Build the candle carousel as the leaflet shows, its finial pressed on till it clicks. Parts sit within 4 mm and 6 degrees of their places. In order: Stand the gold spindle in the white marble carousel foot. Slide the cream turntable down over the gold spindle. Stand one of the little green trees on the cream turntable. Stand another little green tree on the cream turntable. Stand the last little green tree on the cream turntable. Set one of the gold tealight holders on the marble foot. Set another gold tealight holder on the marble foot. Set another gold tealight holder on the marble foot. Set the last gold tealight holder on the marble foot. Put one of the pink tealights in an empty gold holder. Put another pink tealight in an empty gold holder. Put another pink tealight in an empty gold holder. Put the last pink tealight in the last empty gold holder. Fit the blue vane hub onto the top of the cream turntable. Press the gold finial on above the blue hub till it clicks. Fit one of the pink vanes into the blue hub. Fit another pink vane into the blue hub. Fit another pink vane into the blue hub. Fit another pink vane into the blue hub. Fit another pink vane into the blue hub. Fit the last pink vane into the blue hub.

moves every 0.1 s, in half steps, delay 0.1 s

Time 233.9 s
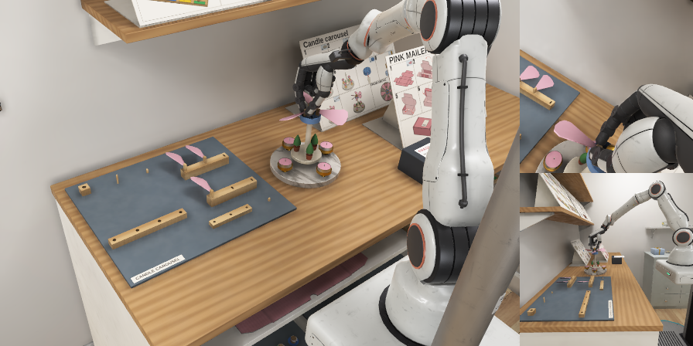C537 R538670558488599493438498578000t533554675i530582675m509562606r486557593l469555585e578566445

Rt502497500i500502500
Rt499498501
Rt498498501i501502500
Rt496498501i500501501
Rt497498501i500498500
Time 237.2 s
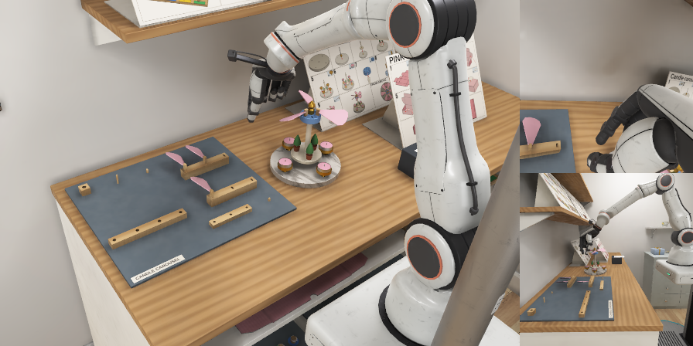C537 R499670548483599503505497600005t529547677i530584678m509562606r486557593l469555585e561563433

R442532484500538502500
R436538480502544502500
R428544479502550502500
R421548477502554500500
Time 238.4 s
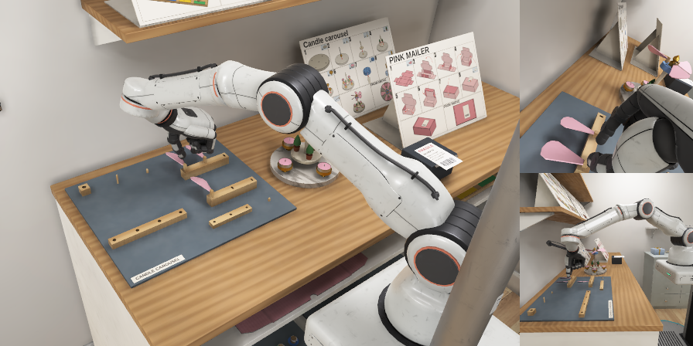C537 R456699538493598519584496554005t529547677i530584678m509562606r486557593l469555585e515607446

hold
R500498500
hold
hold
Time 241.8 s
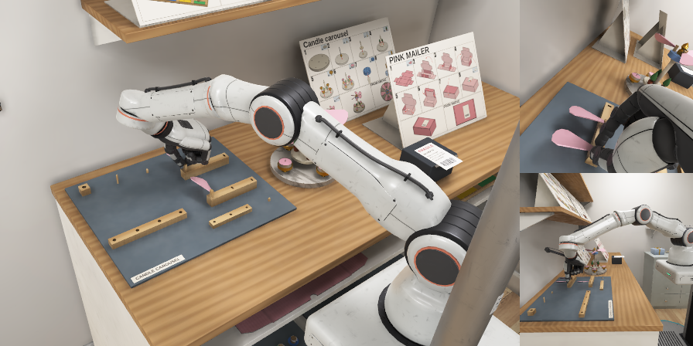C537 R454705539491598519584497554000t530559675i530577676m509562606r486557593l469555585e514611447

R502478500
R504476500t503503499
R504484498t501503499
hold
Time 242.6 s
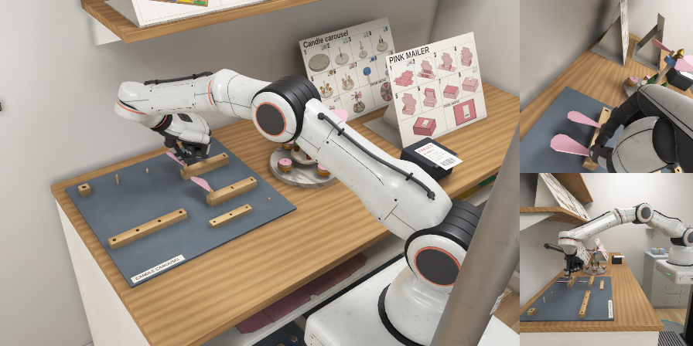C537 R454701539491598519584497554000t532559675i530578676m509562606r486557593l469555585e515609447

Ri499504501
Rt499495501
Rt499495500i500502500
Rt499495501i500502501
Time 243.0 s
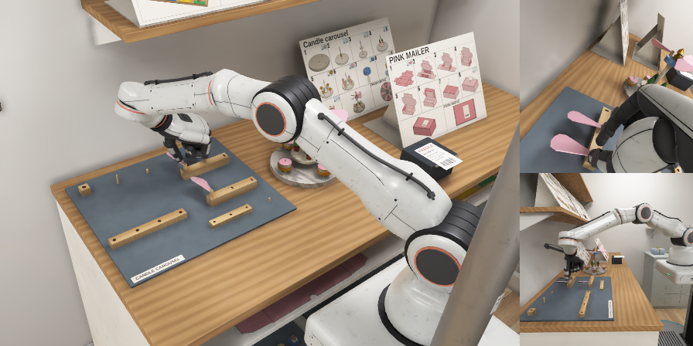C537 R454701539491598519584497554000t530551677i530582677m509562606r486557593l469555585e515609447

Rt499497500
Ri500501500
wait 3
R502496498
R502492496
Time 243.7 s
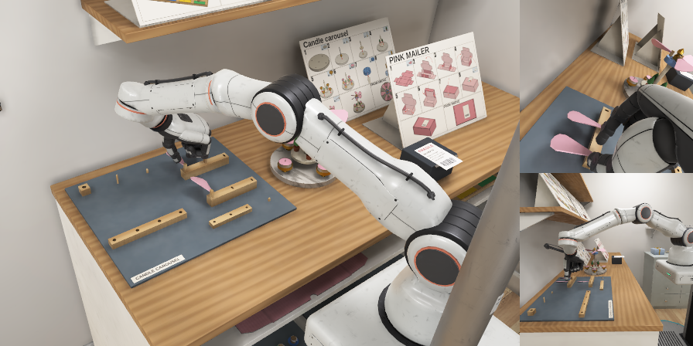C537 R454701539491598519584497554004t529547677i530584678m509562606r486557593l469555585e515609447

hold
R504496500
hold
hold
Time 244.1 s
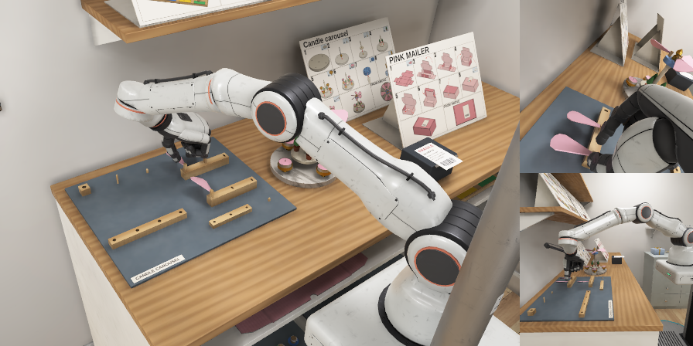C537 R454701539491598519584497554004t529547677i530584678m509562606r486557593l469555585e515608447

R504514502498500502500
R506528503494502505500
R506532503
R504522502
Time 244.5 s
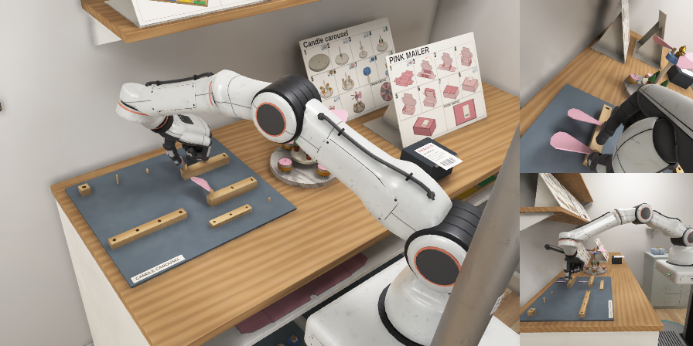C537 R454704539490598517585499553004t529547677i530584678m509562606r486557593l469555585e515610448

hold
R502500500
hold
hold
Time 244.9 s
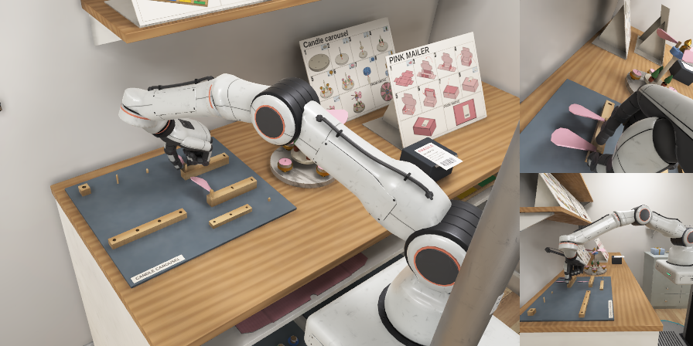C537 R454707539490598517585500553005t529547677i530584678m509562606r486557593l469555585e515611448

R504498498t499503500i500497499
Rt500505499i501496498
Rt500506499i500496499
Rt501506499i500496499
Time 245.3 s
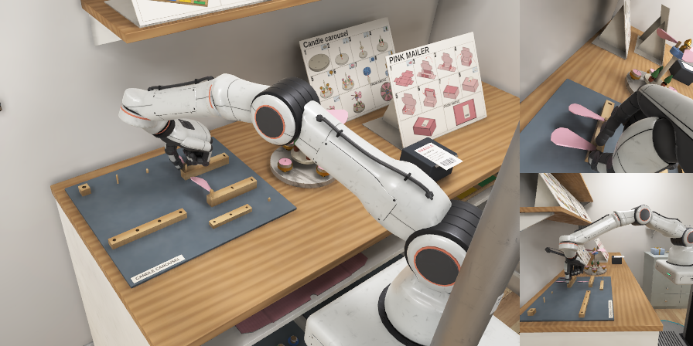C537 R455707539490598517585500553000t529552676i530581676m509562606r486557593l469555585e515611448

Rt501505499i500496498
Rt501506499i500496499
Rt502506498i500496498
Rt501506498
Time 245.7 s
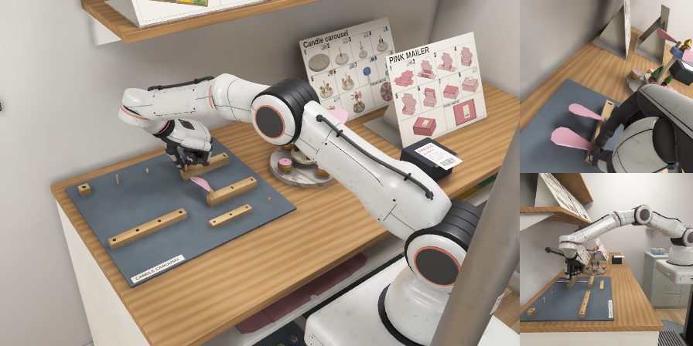C537 R455707539490598517585500553000t529554676i531579676m509562606r486557593l469555585e515611448

Ri499496498
hold
hold
R504494502
R504490502
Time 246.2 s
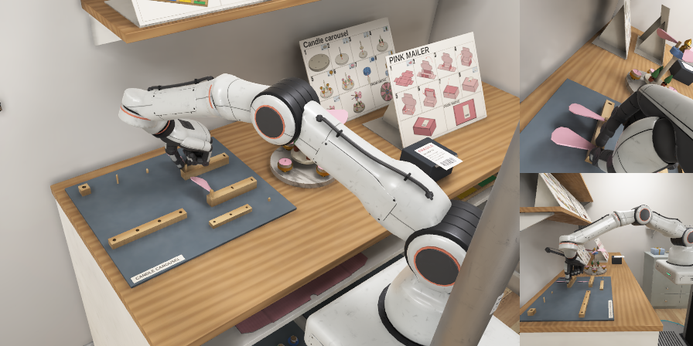C537 R454707539490598517585500553000t529555676i530579676m509562606r486557593l469555585e515611448

R502484500
R502480500
R504476500t504503499i500496498
R504476500t503502499
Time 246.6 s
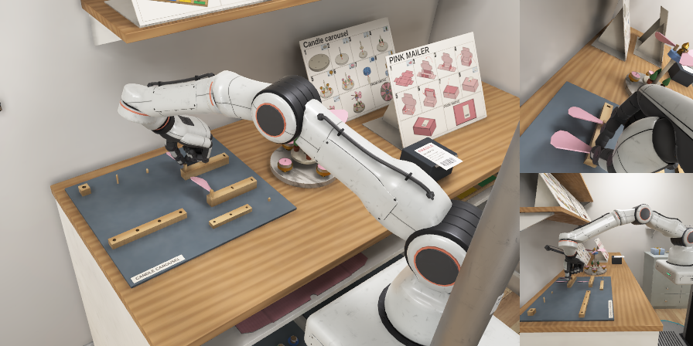C537 R455703539490598517585500553000t530558675i530576674m509562606r486557593l469555585e515609448

R502484498i500496498
Rt501503499
R502498500
hold
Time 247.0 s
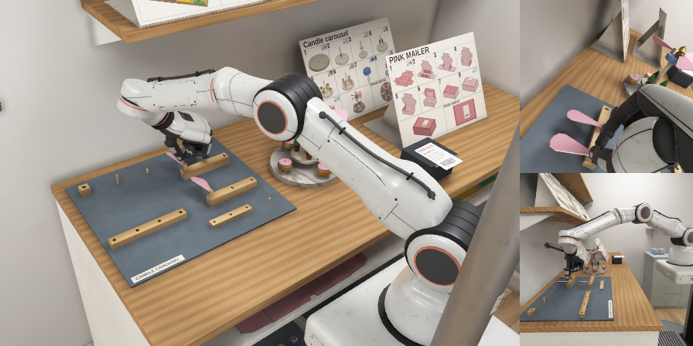C537 R454701539490598517585500553000t531557675i530575674m509562606r486557593l469555585e516608448

Rt498493502i500504502
hold
Rt498493502i500504502
Rt499495501i500503501
Ri499503501
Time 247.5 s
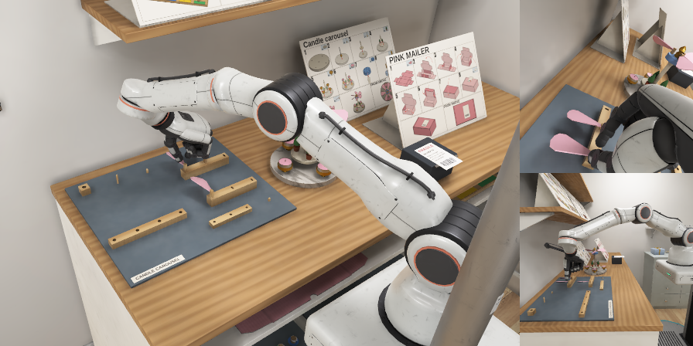C537 R454702539490598517585500553000t530551677i530579676m509562606r486557593l469555585e516609448

Ri500502501
Ri500502501
hold
Ri500502501
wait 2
R502494498504500498500
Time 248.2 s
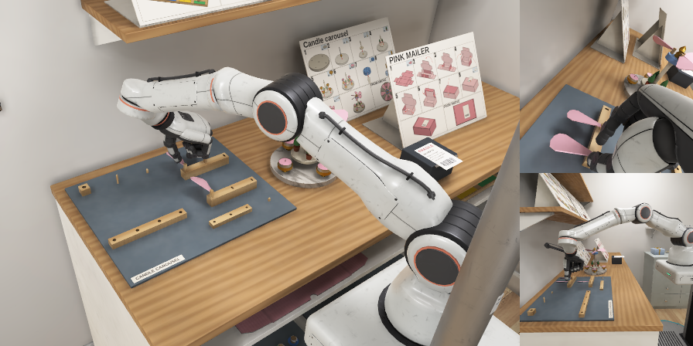C537 R454702539490598517585500553004t529548677i530584678m509562606r486557593l469555585e516609448

R502492498506500495500
hold
hold
hold
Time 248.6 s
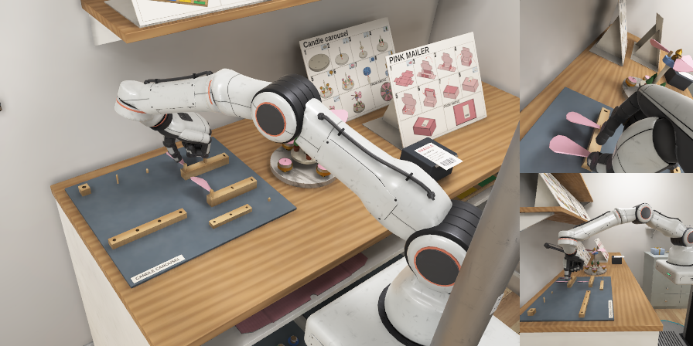C537 R454701539492598519585497553004t529548677i530584678m509562606r486557593l469555585e515609447

hold
R504514498498500502500
R504528498495500507500
R504530500
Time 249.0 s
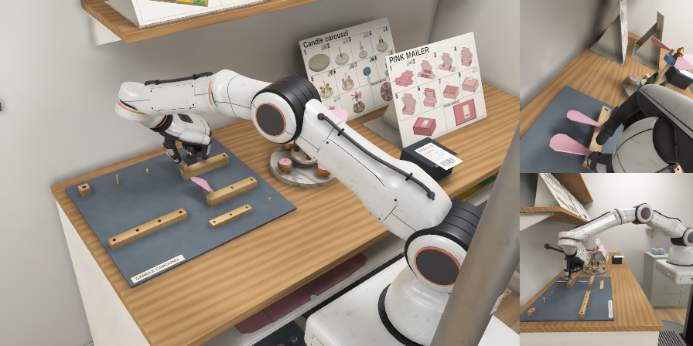C537 R454704539490598517585500553004t529548677i530584678m509562606r486557593l469555585e515610448

R504520502
R504510500
hold
hold
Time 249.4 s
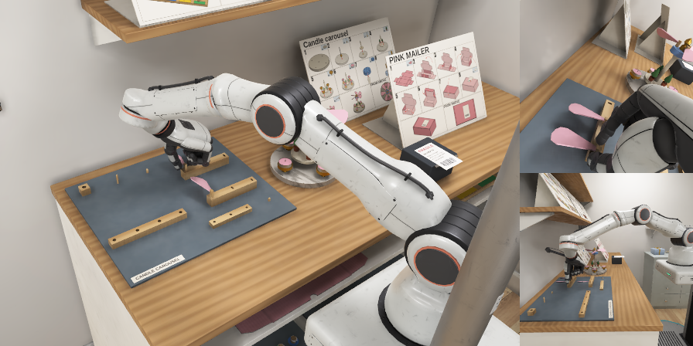C537 R455707539489598517585501553004t529548677i530584678m509562606r486557593l469555585e515611448

R502498500
Rt499504500i500497499
Rt500507499i501496499
Rt500507498i500496498
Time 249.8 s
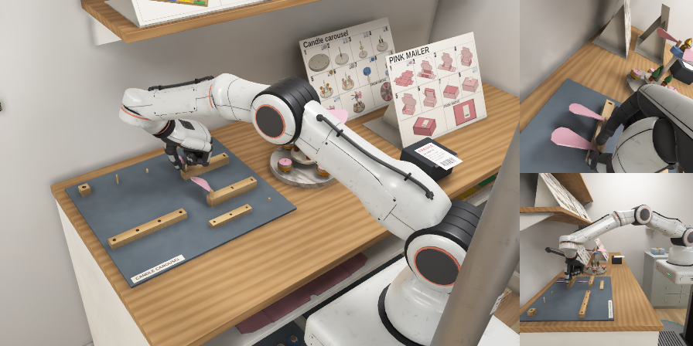C537 R454707539489598517585501553001t529550677i530583678m509562606r486557593l469555585e515611448

Rt501508498i500496499
Rt501508498i499496499
Rt502507498i500496498
Rt502508497i500496498
Rt502508497
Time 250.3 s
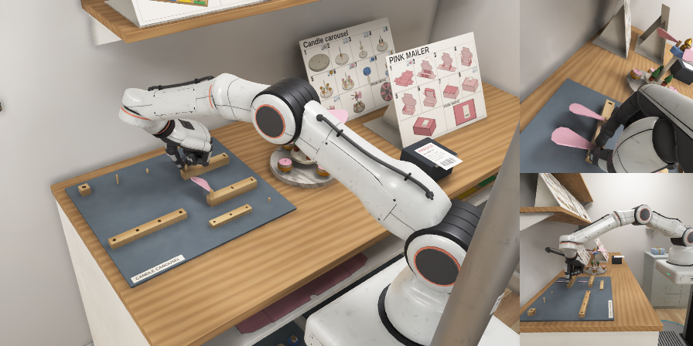C537 R454707539489598517585501553000t529555676i530580677m509562606r486557593l469555585e515611448

hold
hold
R504492500
R504488500
R504482500
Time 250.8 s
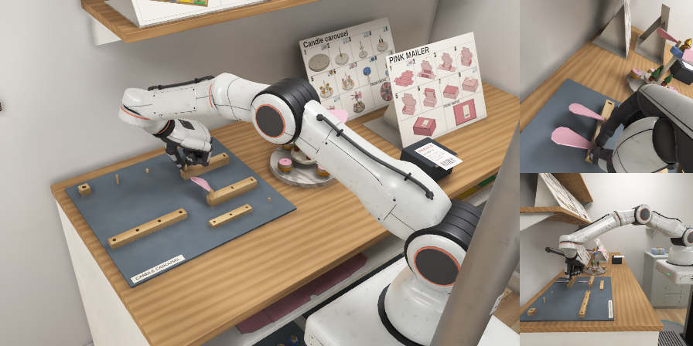C537 R454706539489598517585501553000t530557675i530579676m509562606r486557593l469555585e515610448

R504482500t504505498
R504480500t503504499
R502476500t502504499
R502482500
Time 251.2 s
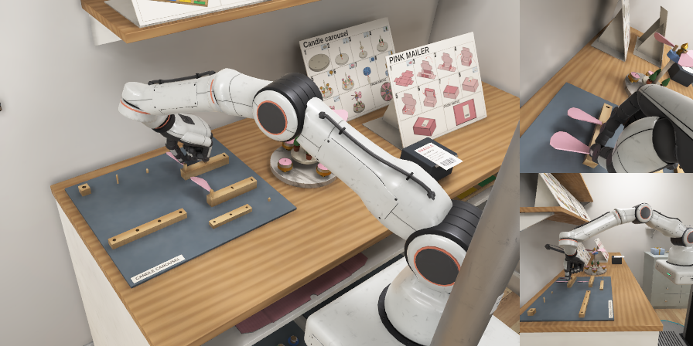C537 R455702539489598517585501553000t532560674i530578676m509562606r486557593l469555585e516608448

hold
hold
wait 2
Rt498493502i500504501
hold
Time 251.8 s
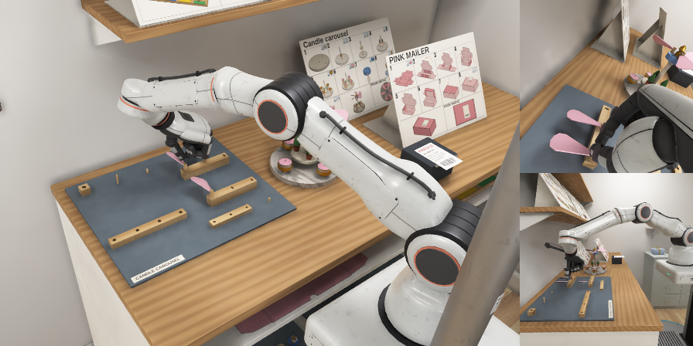C537 R454701539489598517585501553000t532561674i530579676m509562606r486557593l469555585e516608448

Rt498493502
Rt498494501
Rt499495501
Rt499495501
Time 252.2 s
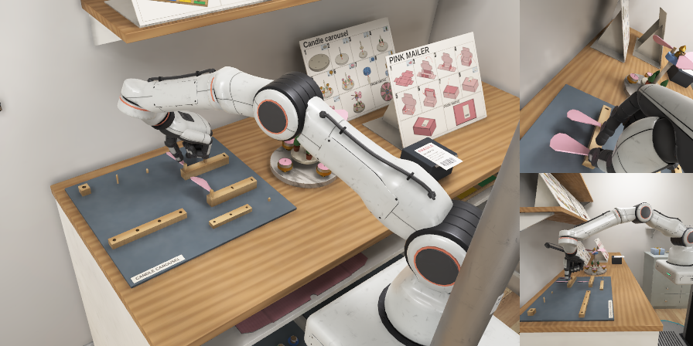C537 R454701539489598517585501553000t530553676i530582677m509562606r486557593l469555585e516608448

Ri499500500
hold
hold
R502496498504500498500i500501501
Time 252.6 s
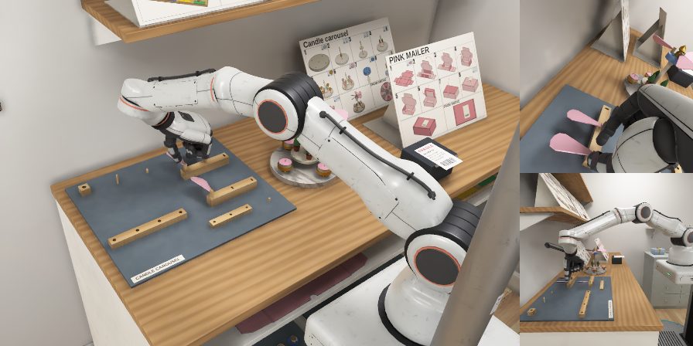C537 R454701539489598517585501553003t529548677i529583677m509562606r486557593l469555585e516608448

R502492498505500493500
hold
Ri500501501
hold
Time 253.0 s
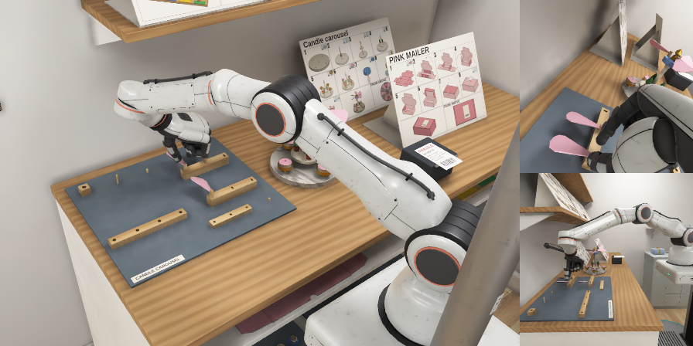C537 R454701539492598519585497553004t529548677i530584678m509562606r486557593l469555585e515609447

hold
R504514500498500504500
R504528500495500507500
R504530502
R502522502
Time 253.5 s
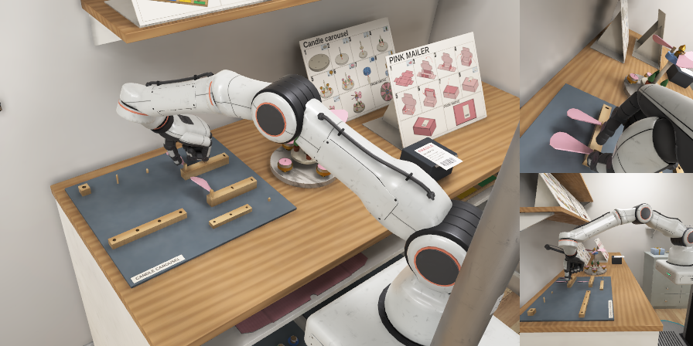C537 R454705539489598517585500553004t529548677i530585679m509562606r486557593l469555585e515610448

hold
R504500500
hold
hold
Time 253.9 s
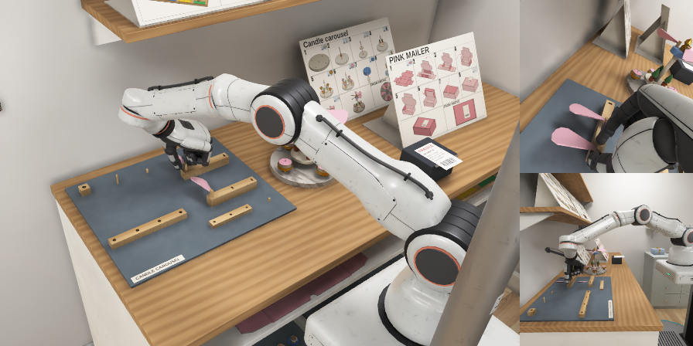C537 R455707539489598517585500553004t529548677i530585679m509562606r486557593l469555585e515611448

Rt500507499i501498500
Rt500508498i501496499
Rt500508498i500496499
Rt501508498i500496499
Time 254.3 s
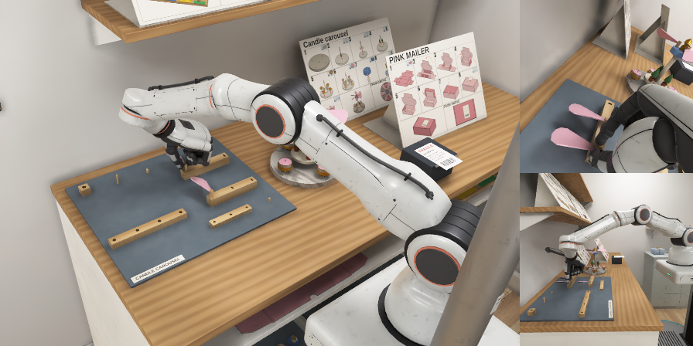C537 R454707539489598517585500553000t529554676i530581678m509562606r486557593l469555585e515611448

Rt502508498i500496499
Ri500496499
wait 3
R502494500
R502490500
R504484500
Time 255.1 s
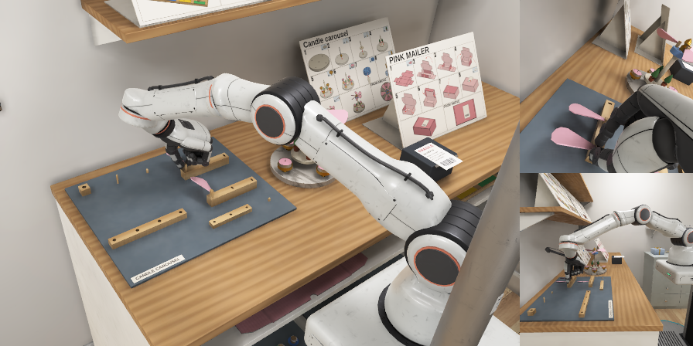C537 R454707539489598517585500553000t530556676i530580678m509562606r486557593l469555585e515611448

R504478500
R504476500t503504498
R502478500t502502499
R502484500
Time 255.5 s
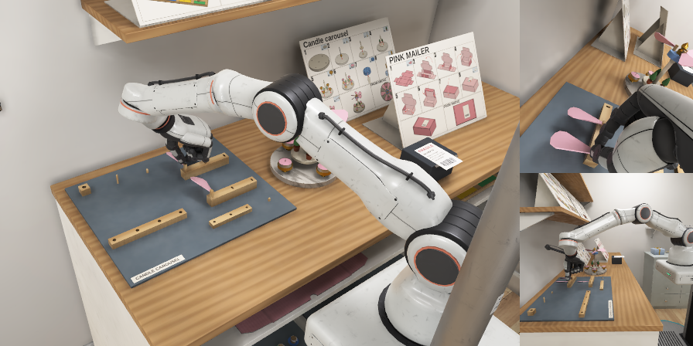C537 R455703539489598517585500553000t531560675i530578677m509562606r486557593l469555585e515609448

hold
hold
Rt498493502i500502500
Ri499502500
Rt498493501
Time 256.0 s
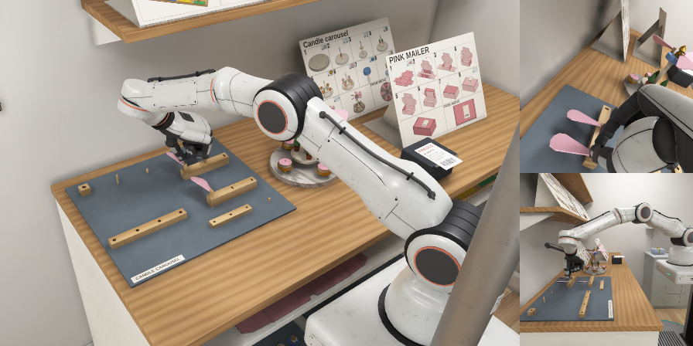C537 R454702539489598517585500553000t531556676i530579677m509562606r486557593l469555585e516608448

Rt499495501i500503500
Rt499494501
Rt499496501i500503501
Ri500502501
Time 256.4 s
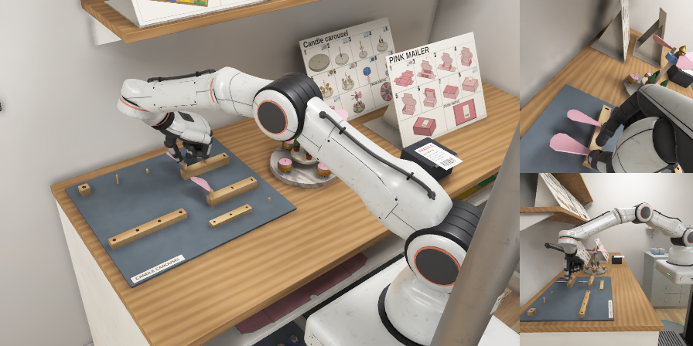C537 R454702539489598517585500553002t529549677i530582677m509562606r486557593l469555585e516608448

hold
hold
R502494498504500498500
R502490498506500495500
hold
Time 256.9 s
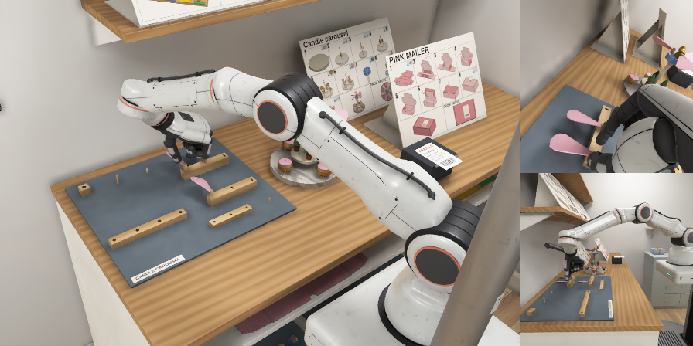C537 R454701539490598518585498553004t529548677i530584678m509562606r486557593l469555585e515608447

hold
hold
hold
R502514500498500502500
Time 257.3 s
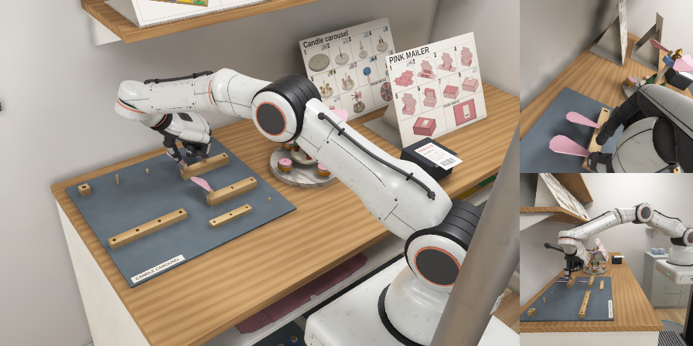C537 R454701539491598519585497553004t529548677i530584678m509562606r486557593l469555585e515609447

R504530500496498504500
R504532502496498504500
R504522500498500502500
R504510500
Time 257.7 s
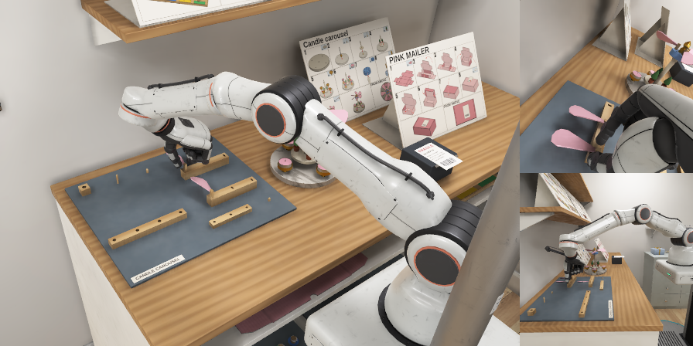C537 R454706539489598517584500553004t529548677i530584678m509562606r486557593l469555585e515610448

hold
R502496500
hold
Rt500506499i501496499
Rt500507499
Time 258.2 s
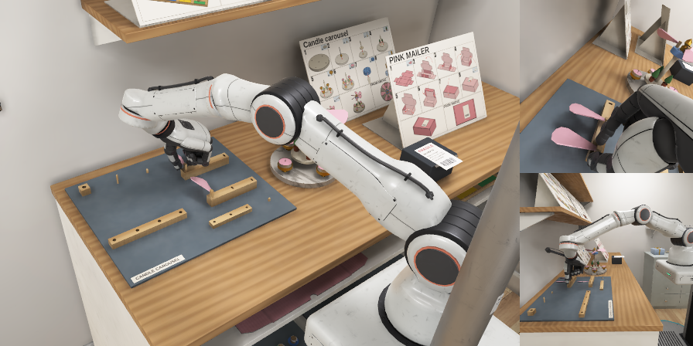C537 R454707539489598517585500553004t529548677i530584678m509562606r486557593l469555585e515611448

Rt500507498i500496498
Rt500507498i499496498
Rt502508498i499496499
Ri500496498
